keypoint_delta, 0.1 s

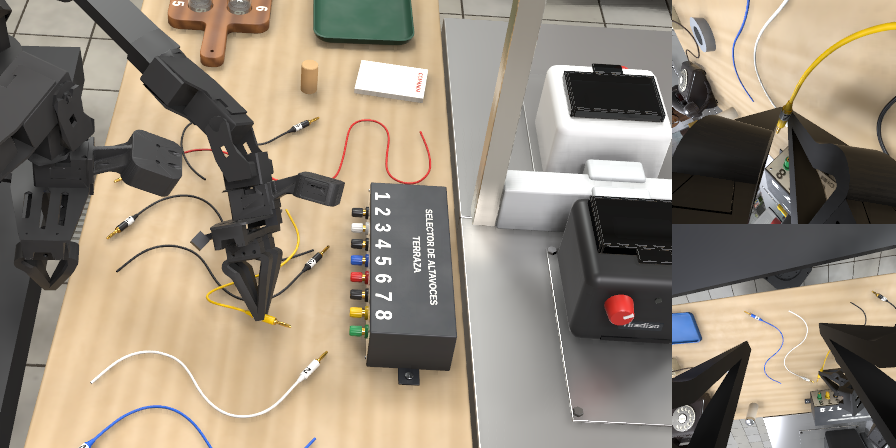R -220 745 686, -7 100 3, -10 -3 99, 66. L -31 914 770, 22 73 -65, 23 61 76, 8. Camera 968, 4 71 70, 100 -6 0

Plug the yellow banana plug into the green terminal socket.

R500500500 L499501493517489496525497507
